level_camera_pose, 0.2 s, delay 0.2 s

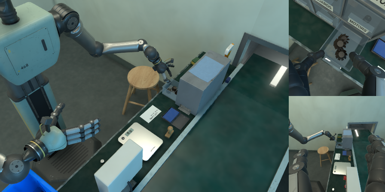R -198 640 464, 53 15 84, 85 -1 -53, 126, tips 0 -75 145, 23 74 147, 0 74 147, -23 74 147. L 197 1132 1140, 58 81 -12, -15 -4 -99, 53, tips 0 36 145, 23 -103 129, 0 -35 146, -23 -103 129. Camera 1253, 2 76 65, 100 -3 0
R451660366553515584585499447126t500500500i500500500m500500500r500500500 L549783535558581488485496401053t500500500i500500500m500500500r500500500

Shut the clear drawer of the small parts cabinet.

L541785540567568470462496408055
